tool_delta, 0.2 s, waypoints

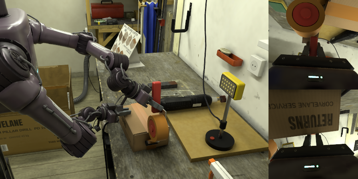R -26 649 960, 85 21 48, -49 0 87, 15. L 106 520 808, 77 62 15, -30 15 94, 22. Base. Camera 765, 1 48 88, 100 -1 0

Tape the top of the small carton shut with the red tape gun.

R514498502500505498500 L488505494498501502479 B500500500
